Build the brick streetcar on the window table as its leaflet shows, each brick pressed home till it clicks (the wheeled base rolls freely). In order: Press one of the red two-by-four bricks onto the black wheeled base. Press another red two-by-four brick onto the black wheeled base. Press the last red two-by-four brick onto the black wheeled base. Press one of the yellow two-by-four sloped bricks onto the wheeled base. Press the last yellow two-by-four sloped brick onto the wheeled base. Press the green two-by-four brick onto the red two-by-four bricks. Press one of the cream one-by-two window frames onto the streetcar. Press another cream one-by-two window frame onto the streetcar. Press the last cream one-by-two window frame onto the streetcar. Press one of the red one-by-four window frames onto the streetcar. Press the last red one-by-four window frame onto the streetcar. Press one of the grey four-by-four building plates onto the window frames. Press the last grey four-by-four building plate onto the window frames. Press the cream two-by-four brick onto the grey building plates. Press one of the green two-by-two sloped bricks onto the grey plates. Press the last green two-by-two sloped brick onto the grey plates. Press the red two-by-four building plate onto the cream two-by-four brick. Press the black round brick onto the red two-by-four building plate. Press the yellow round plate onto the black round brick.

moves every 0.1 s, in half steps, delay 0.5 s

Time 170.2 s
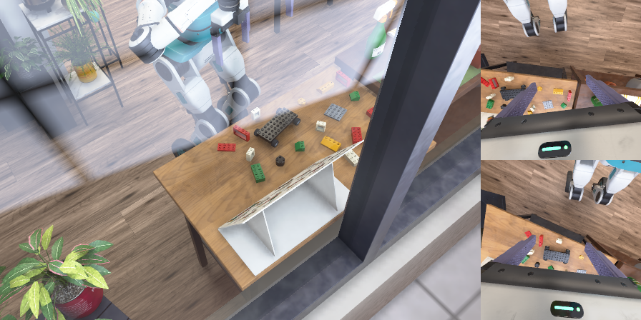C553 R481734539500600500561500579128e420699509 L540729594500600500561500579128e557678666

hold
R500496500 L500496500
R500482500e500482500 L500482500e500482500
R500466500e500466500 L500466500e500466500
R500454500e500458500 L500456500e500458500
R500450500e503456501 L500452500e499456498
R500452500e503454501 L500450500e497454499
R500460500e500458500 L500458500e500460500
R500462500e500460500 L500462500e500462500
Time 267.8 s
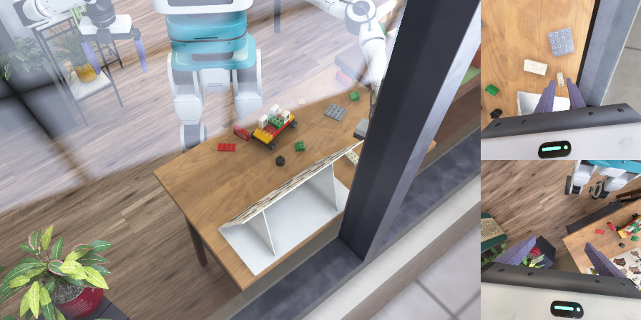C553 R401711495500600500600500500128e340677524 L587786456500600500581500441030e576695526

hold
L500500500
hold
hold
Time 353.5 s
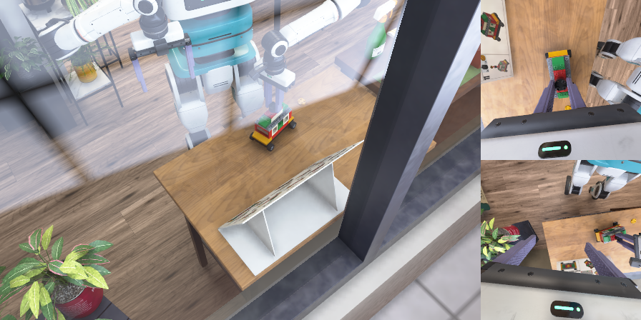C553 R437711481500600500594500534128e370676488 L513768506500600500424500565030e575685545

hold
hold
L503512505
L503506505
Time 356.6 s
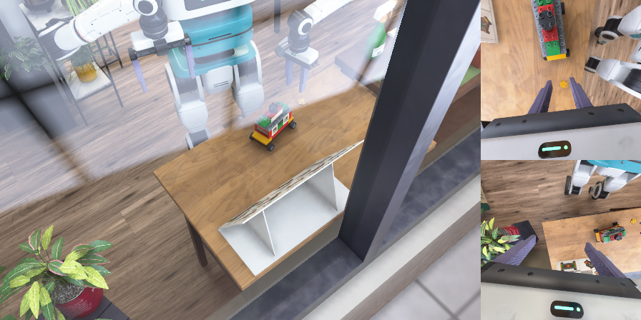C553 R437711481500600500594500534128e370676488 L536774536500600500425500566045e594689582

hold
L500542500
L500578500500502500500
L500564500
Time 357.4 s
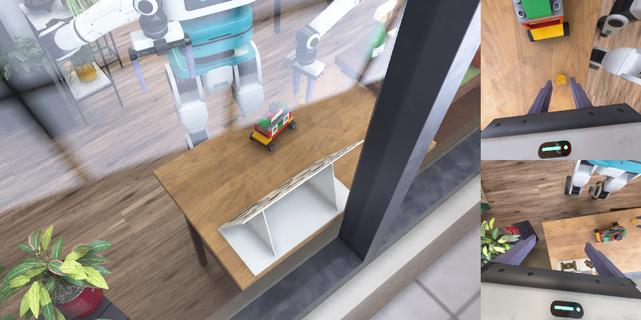C553 R437711481500600500594500534128e370676488 L542797543500600501425500566045e594697586

L500500500500500500475
hold
hold
hold
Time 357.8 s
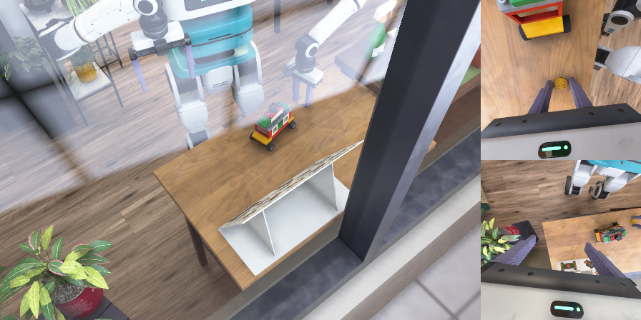C553 R437711481500600500594500534128e370676488 L542801543500600500425500567045e594698585

hold
hold
hold
hold
L499448498e506474513
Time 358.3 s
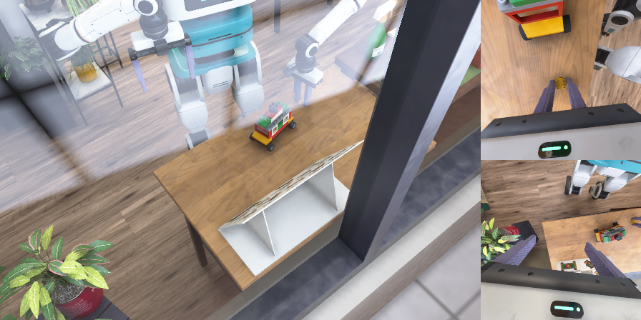C553 R437711481500600500594500534128e370676488 L542801543500600500425500567031e594698585

L498396497e509452525
L489384488500498500500e506452513
L481394475
L468404456
L458414444
L448428433
L443442425
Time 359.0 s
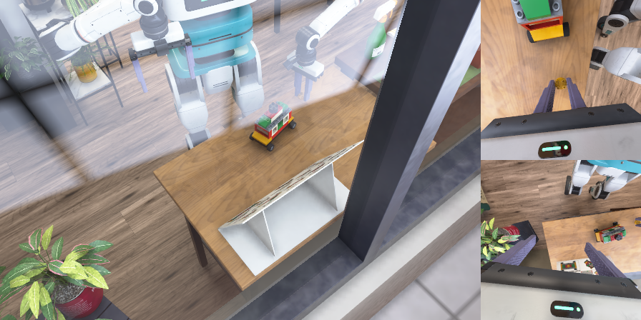C553 R437711481500600500594500534128e370676488 L541786543500600499425500567030e595691588

L440460417500498500500e457470399
L437480412
L435508414
L442528424
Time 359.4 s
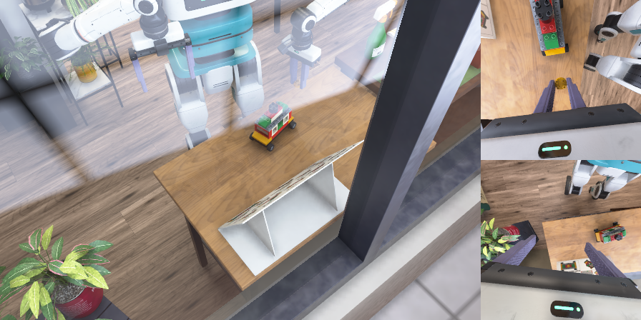C553 R437711481500600500594500534128e370676488 L533765532500600500425500566030e592684573

L467524455
L490510485
hold
hold
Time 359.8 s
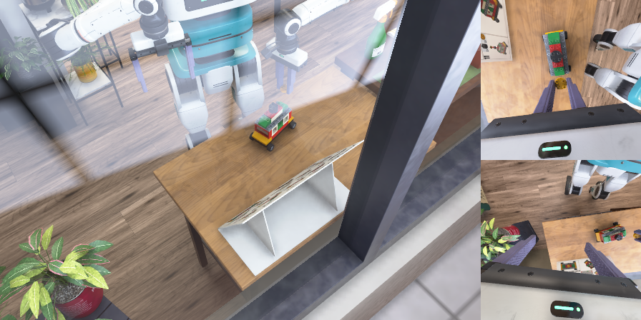C553 R437711481500600500594500534128e370676488 L519758514501600501424500565030e580680551

hold
hold
hold
hold
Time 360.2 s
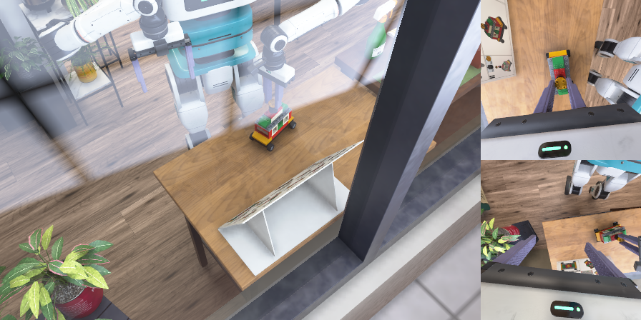C553 R437711481500600500594500534128e370676488 L513762506500600500424500565030e575682546

hold
L500506500
L503510501
L503510501
L500508500
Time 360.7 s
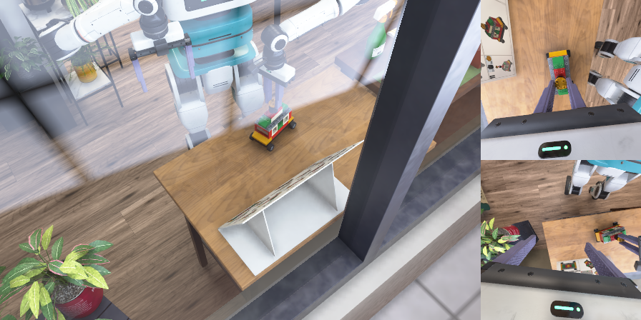C553 R437711481500600500594500534128e370676488 L513762506500600500424500565030e575682546

L498506501
L497504502
hold
L497504502
L498510501
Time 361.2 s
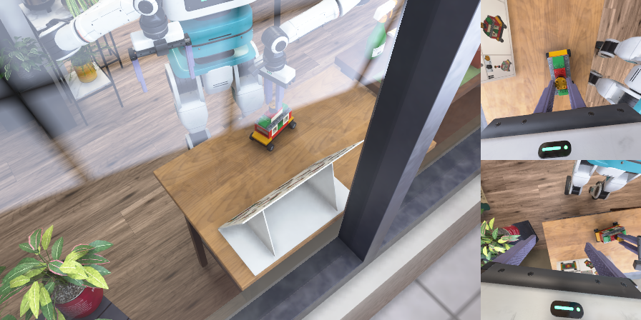C553 R437711481500600500594500534128e370676488 L513764506500600500424500565030e576683546

L501516502
L502520503
L501520502
hold
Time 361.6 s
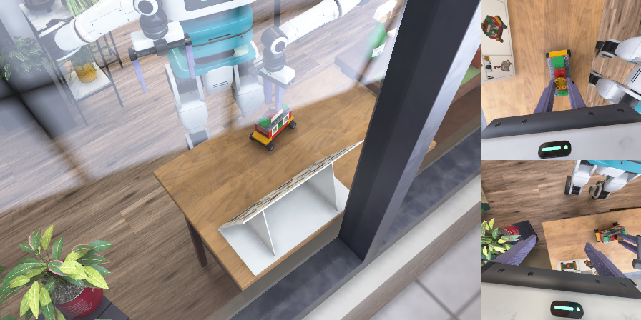C553 R437711481500600500594500534128e370676488 L513764506500600500424500565030e575683546

L502518503
L503512505
L503506505
L502504503
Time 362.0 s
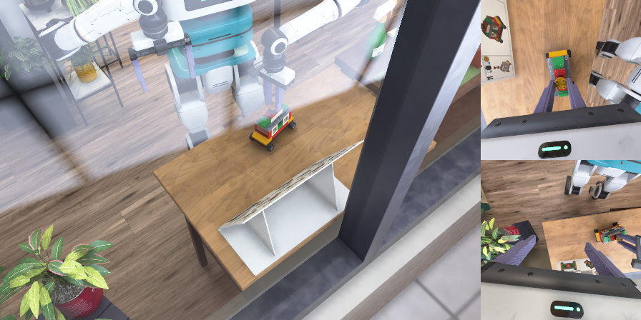C553 R437711481500600500594500534128e370676488 L513765506500600499424500565031e575684545

hold
hold
L501502502502500499515
hold
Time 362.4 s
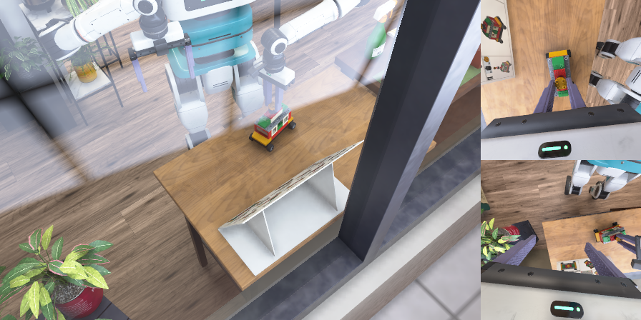C553 R437711481500600500594500534128e370676488 L513765506500600499424500565030e576684546

hold
hold
hold
hold
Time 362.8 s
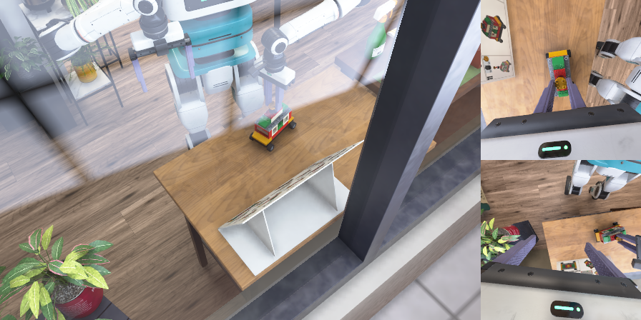C553 R437711481500600500594500534128e370676488 L513765506500600500424500565030e576684546

L499464510500500500535
L501430523
L501424538
L500436550e516460528
L502456564
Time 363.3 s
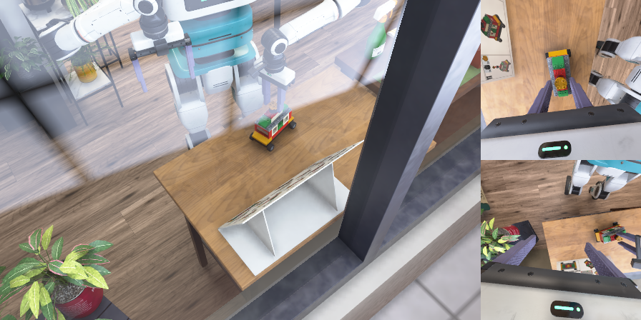C553 R437711481500600500594500534128e370676488 L513766506500600500424500565045e575684545

L503474570
L504488545
hold
hold
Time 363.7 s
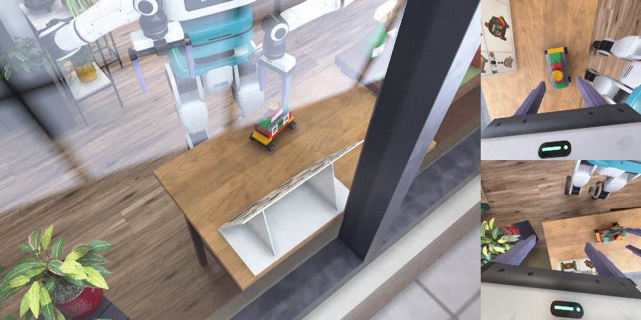C553 R437711481500600500594500534128e370676488 L513752513500600500424500565080e579676551

hold
hold
hold
hold
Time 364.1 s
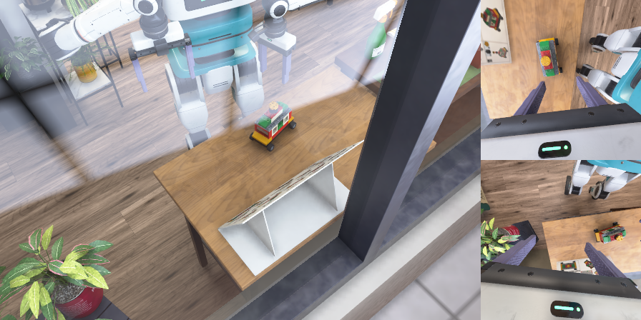C553 R437711481500600500594500534128e370676488 L514747524500600499424501565080e582674556

hold
hold
hold
hold
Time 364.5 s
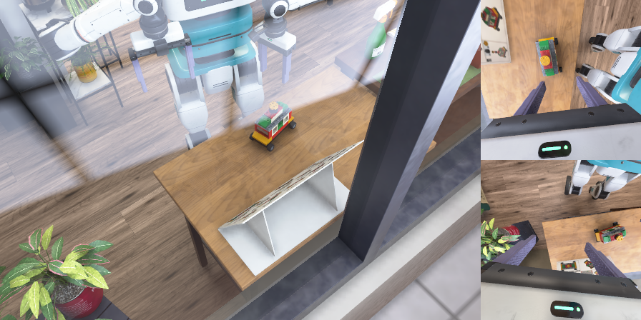C553 R437711481500600500594500534128e370676488 L514747524500600500424500565080e582674555

hold
hold
hold
hold
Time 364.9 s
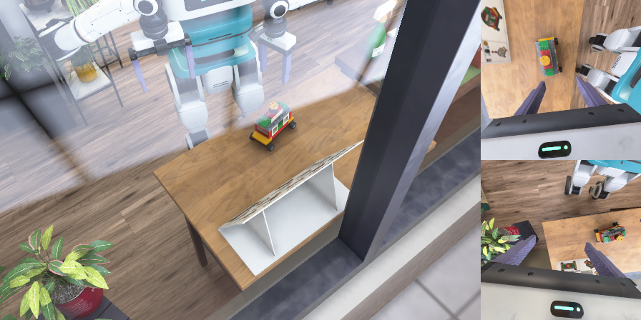C553 R437711481500600500594500534128e370676488 L514747524500600500424500565080e582674555

hold
hold
hold
hold
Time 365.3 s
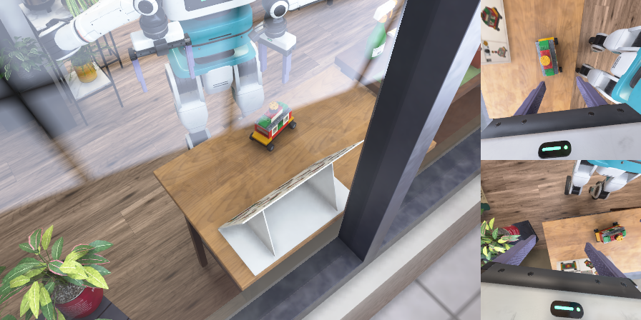C553 R437711481500600500594500534128e370676488 L514747524500600500424500565080e582674555

done
